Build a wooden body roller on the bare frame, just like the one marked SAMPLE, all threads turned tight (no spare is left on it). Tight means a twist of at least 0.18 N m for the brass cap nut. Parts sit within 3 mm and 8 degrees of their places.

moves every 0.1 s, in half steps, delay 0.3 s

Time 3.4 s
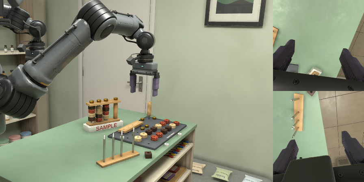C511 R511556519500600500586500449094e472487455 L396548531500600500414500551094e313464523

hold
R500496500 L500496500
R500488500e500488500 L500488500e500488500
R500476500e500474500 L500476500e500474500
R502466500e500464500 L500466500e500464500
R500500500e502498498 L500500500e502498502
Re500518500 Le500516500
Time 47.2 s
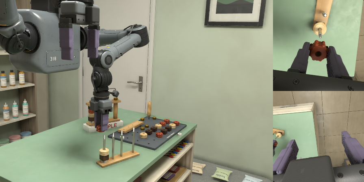C511 R467513418500600500458500409094e400444451 L467596517500600500566500425037e503497574

L512508512
L523516522
L520522517
L509526507
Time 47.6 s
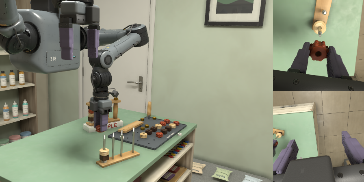C511 R467513418500600500458500409094e400444451 L467596517500600500566500425037e502496573

L502530502
L500530502
L500528500
L500530498
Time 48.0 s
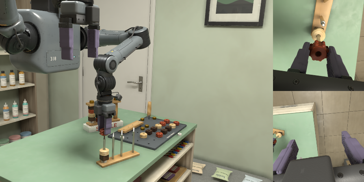C511 R467513418500600500458500409094e400444451 L470601520500600500566500425037e504499577

L500540500
L500548500
L500544500
L500536500500500500512e493518491
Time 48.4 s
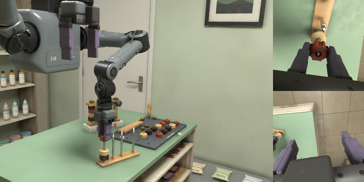C511 R467513418500600500458500409094e400444451 L470609520500600500566500425037e504503576

L500522500
hold
hold
hold
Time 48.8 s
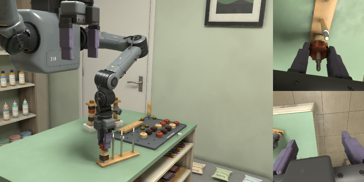C511 R467513418500600500458500409094e400444451 L470618520500600500566500425037e503509574

hold
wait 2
L500474500
L500444500
L502420500
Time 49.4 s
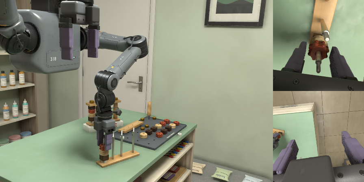C511 R467513418500600500458500409094e400444451 L470618520500600500566500425049e502510574

L503412507500498500492
L521432535500496500500e520452541
L537462566500494500500e532464567
L546490584502492500500e536484582
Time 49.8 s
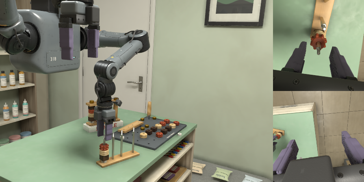C511 R467513418500600500458500409094e400444451 L470604520500600500567500425049e504503576

L550508586502492500500e535496590
L549516590500492500500e529504593
L549514590500492500500e524500597
L550516588500492500500e515500591
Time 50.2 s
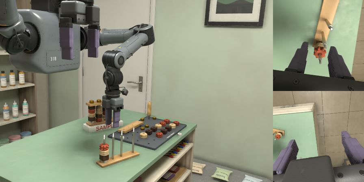C511 R467512418500600500458500409094e400444451 L477597533500600500570499428043e510495589

L550516588502490500500
L550514588502490500500
L550514588500492500500
L550514588500492500500
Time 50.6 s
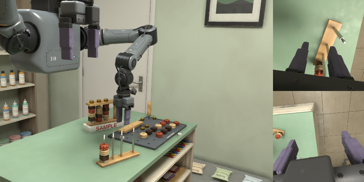C511 R467513418500600500458500409094e400444451 L490601555500600500575500433041e516495611

L550514588500492500500e484502593
L550514586500492500500e478512596
L550514588500492500500e471520601
L549516590500490500500e466518592
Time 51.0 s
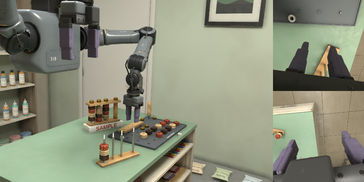C511 R467513418500600500458500409094e400444451 L501604575500600500579500439041e516497634

L550516586500490498500e461526589
L548522586500492500500
L546530586502492500500
L540546571
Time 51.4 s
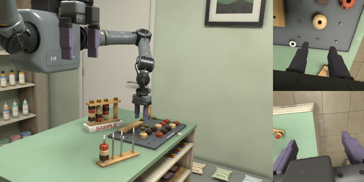C511 R467513418500600500458500409094e399443451 L512607594500600500583500444041e509500655

L529562551500496500500
L516560529e493534507
L508546511500498498500e498526502
L502524502
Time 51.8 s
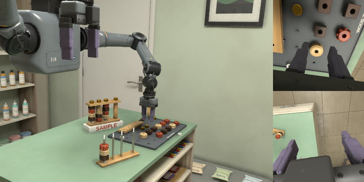C511 R467513418500600500458500409094e400444452 L522616611500600500586500448041e502505669

L500506500
hold
hold
L502520498500498500500
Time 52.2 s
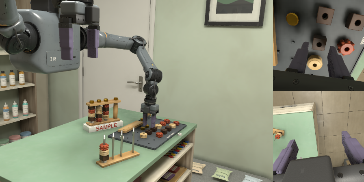C511 R467513418500600500458500409094e400444451 L523624614500600500586500449041e501510669

L502542498500496500500
L500546498
L500538498
L500520500
L500506500
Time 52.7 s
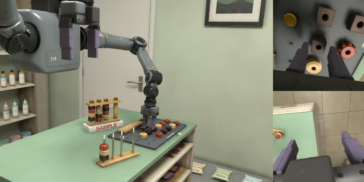C511 R467513418500600500458500409094e400444451 L523629614500600500587500451041e502512667

hold
L500500500500500500460
hold
hold
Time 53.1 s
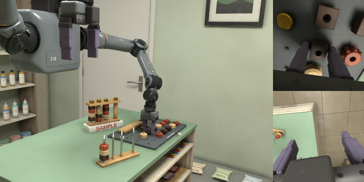C511 R467513418500600500458500409094e400444451 L523634614500600500587500451041e503515665

hold
hold
hold
hold
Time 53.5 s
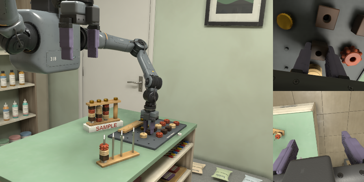C511 R467513418500600500458500409094e400444451 L523634614500600500587500451031e503515665

hold
L500474500
L497446495
L486434474500504500500
L469438447500506500500e512472488
L458450427500508500500
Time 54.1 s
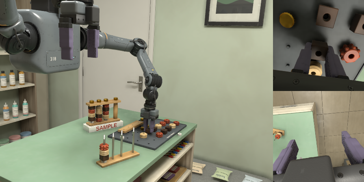C511 R467513418500600500458500409094e400444451 L523630613500600500587500451030e503514666

L453462420500508502500
L450470416500510502500
L450474414500510500500
L450474414500510500500
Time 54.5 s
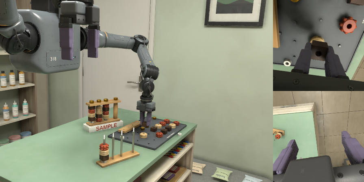C511 R467513418500600500458500409094e400444451 L516617601501600500585499447030e505509664

L450474416500510500500e529492411
L450474414500508500500
L450476414500508502500
L448476415500510502500
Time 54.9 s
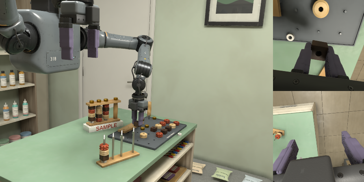C511 R467513418500600500458500409094e400444451 L505611582501600500580499441030e512509649

L450474416500510500500
L450474414500510500500e502476389
L450474414500510500500e496462388
L450474414500510500500e487472395
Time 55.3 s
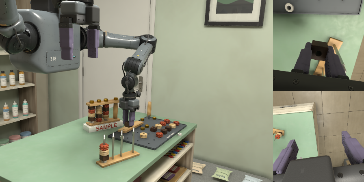C511 R467513418500600500458500409094e400444451 L495606565500600500577500436030e516508629

L450474416500510502500e480482404
L450476414500508502500e472464401
L450478414500508500500e464464400
L452484416
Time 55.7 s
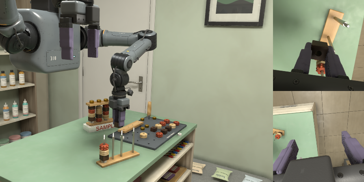C511 R467513418500600500458500409094e400443451 L482600544500600500571500429030e515502605

L453494422500504500500
L463498438
L474500456
L487500478
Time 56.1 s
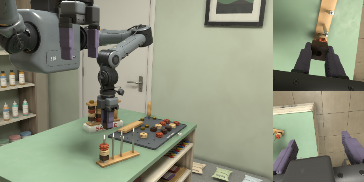C511 R467513418500600500458500409094e400443451 L471596525500600500567500426030e508497583

hold
hold
hold
L514508512
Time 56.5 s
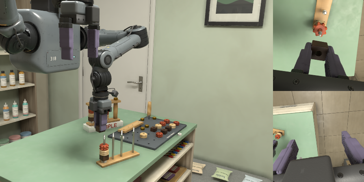C511 R467513418500600500458500409094e400443451 L466596517500600500567500426030e502498573

L525516522
L520524517
L509528507
L502530502
